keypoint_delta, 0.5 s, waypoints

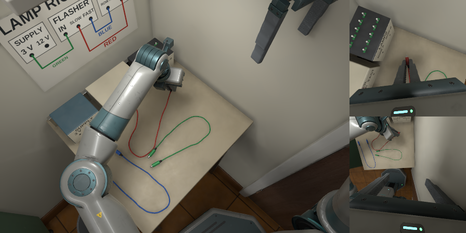R 227 374 362, 0 100 0, 83 0 56, 128. L -6 741 489, 19 94 30, 96 -11 -27, 11. Base. Camera 813, 1 90 44, 100 -1 0

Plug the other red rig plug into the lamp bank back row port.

R501500501495500497503500502 L516504529480478560506487526 B500500500
